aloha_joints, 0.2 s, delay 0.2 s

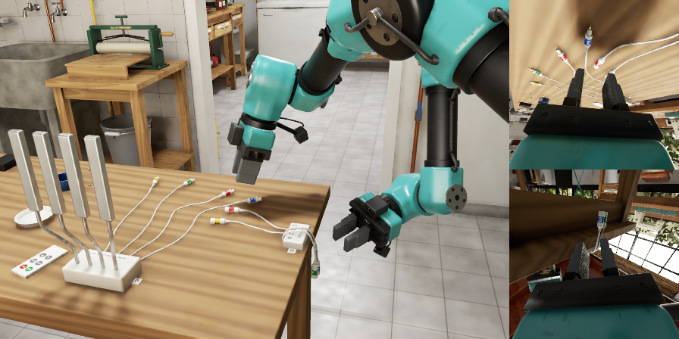R joints 14 51 139 -66 -65 -38, 521 -132 809, 48 85 -21, -86 42 -27, 22. L joints -32 62 76 -42 57 101, 721 -96 919, 22 21 -95, -68 73 0, 32. Camera 262 595 1300, 48 -77 -41, -86 -52 -4
[-0.564, 1.086, 1.321, -0.734, 0.987, 1.769, 0.34, 0.244, 0.896, 2.421, -1.147, -1.129, -0.659, 0.24]

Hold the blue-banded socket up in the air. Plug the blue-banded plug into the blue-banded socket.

[-0.558, 1.128, 1.304, -0.763, 0.970, 1.779, 0.34, 0.242, 1.028, 2.370, -1.198, -1.330, -0.469, 0.24]
